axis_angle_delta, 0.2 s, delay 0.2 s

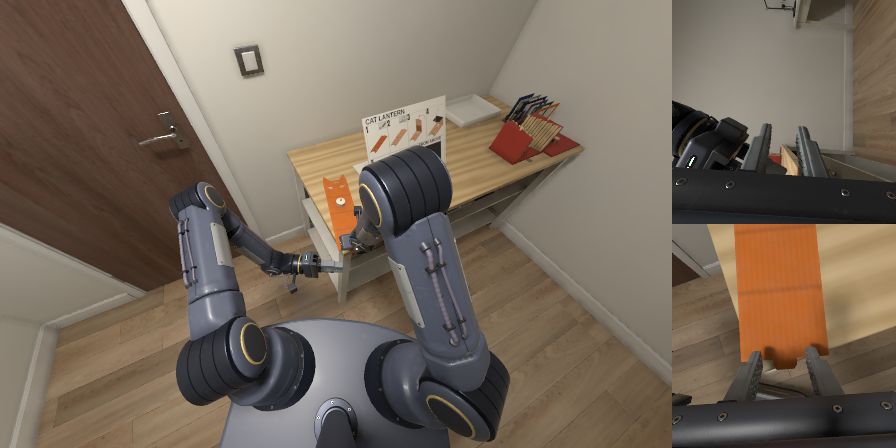R 457 -18 38, 41 12 -91, 28 -96 0, 46. L 359 24 37, 2 -100 0, 0 0 -100, 26. Base. Camera 45 8 739, 57 5 -82, 9 -100 0

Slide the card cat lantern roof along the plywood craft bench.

right position: 0.1 0.1 -1.2
left position: 0.0 0.0 0.0; rotation: 0.13 0.89 0.44 0.2
base: 0.0 0.0 0.0
